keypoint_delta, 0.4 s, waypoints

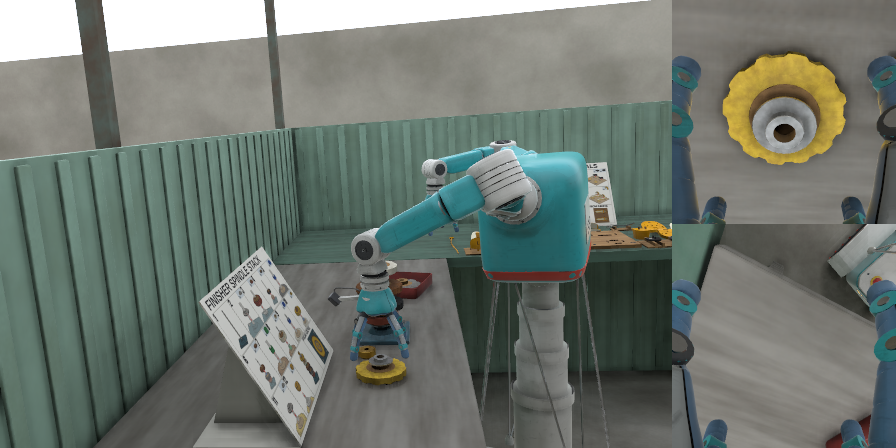R 331 409 2105, -1 100 0, -43 0 -90, 126, tips 0 -73 123, 73 0 123, 0 72 123, -72 0 123. L 58 476 1205, 1 100 0, -65 1 76, 126, tips 0 73 123, 73 0 123, 0 -73 123, -73 0 123. Base. Camera 1324, -1 17 99, 100 7 0

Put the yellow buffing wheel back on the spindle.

R500500500t500500500i499500500m500500500r500500500 L501506499498499502498501502i500500500m500500499r499500500 B500500500
